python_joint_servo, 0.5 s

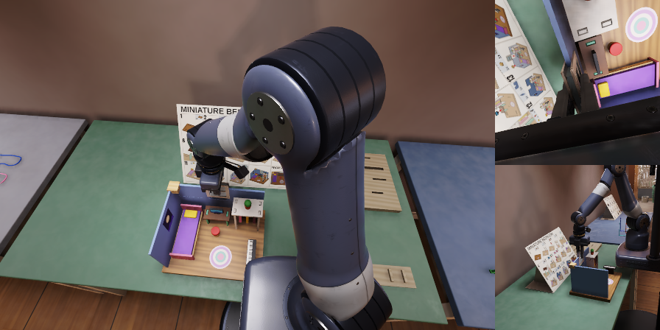R joints -45 33 100 0 48 -45, 341 282 176, -1 0 -100, -100 0 1, 11. Torso joints 573. Base. Head 5 55. Camera 12 161 787, 57 5 -82, 10 -100 0
arm.servo_j([-0.784, 0.573, 1.744, 0.003, 0.830, -0.784])
arm.gripper.move(0.011)
torso.move(0.573)
base.move(0.000, 0.000, 0.000)
head.move(0.095, 0.964)

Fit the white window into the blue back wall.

arm.servo_j([-0.784, 0.629, 1.758, 0.003, 0.758, -0.784])
arm.gripper.move(0.000)
